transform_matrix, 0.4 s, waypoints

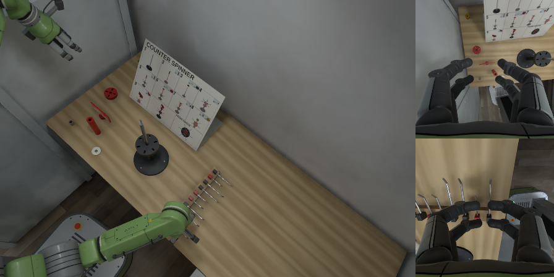R 402 -412 884, 6 -2 -100, -99 10 -6, 11, tips 18 -15 130, 18 13 130, -18 12 129, -18 -13 130. L 624 177 1236, 33 -9 -94, -26 -97 0, 44, tips 18 30 147, 18 -30 146, -18 -30 146, -18 30 146. Base. Camera 299 -499 1938, 40 17 -90, 54 -84 8
right matrix: -0.104 -0.993 0.056 0.402 -0.994 0.103 -0.020 -0.412 0.015 -0.057 -0.998 0.884; gripper: 0.011; thumb: 0.018 -0.015 0.130; index: 0.018 0.013 0.130; middle: -0.018 0.012 0.129; ring: -0.018 -0.013 0.130
left matrix: 0.909 -0.258 0.328 0.624 -0.244 -0.966 -0.085 0.177 0.339 -0.003 -0.941 1.236; gripper: 0.044; thumb: 0.018 0.030 0.147; index: 0.018 -0.030 0.146; middle: -0.018 -0.030 0.146; ring: -0.018 0.030 0.146
base: 0.000 0.000 0.000

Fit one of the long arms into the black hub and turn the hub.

right matrix: -0.127 -0.990 0.067 0.390 -0.992 0.128 0.008 -0.425 -0.017 -0.066 -0.998 0.874; gripper: 0.013; thumb: 0.018 -0.014 0.131; index: 0.018 0.014 0.131; middle: -0.018 0.014 0.131; ring: -0.018 -0.014 0.131
left matrix: 0.909 -0.252 0.332 0.624 -0.236 -0.968 -0.088 0.178 0.343 0.001 -0.939 1.236; thumb: 0.018 0.030 0.146
